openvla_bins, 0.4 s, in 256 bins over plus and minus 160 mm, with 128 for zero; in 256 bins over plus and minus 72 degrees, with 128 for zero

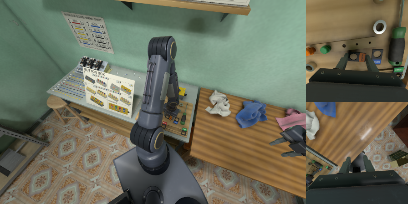R 536 197 466, 0 57 82, 44 74 -51, 39. L 122 112 843, 0 57 82, 84 44 -31, 53. Base. Head 60 55. Camera 1557, 0 -57 -82

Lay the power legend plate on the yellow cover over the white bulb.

128 128 128 128 128 128 91 128 105 95 128 128 128 109 128 128 128 128 128
